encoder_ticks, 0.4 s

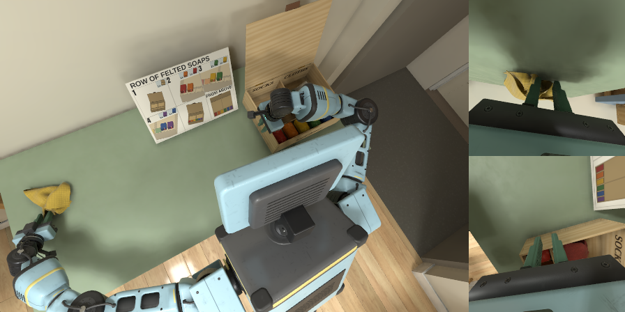R joints 135 47 -85 112 102 -95 -19, 477 -193 987, 6 6 -100, 100 -8 6, 20. L joints 123 75 -117 48 -25 42 -68, 583 709 839, 73 -14 -66, 18 98 0, 24. Torso joints 342. Base. Camera 222 185 1868, 21 -23 -95, -49 -87 10
3586,2577,1075,3320,3213,968,1832,20,3453,2900,718,2594,1758,2522,1275,24,342,0,0,2048

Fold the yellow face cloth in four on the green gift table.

3586,2577,1075,3320,3213,969,1832,20,3454,2901,718,2595,1756,2522,1276,19,342,0,0,2048
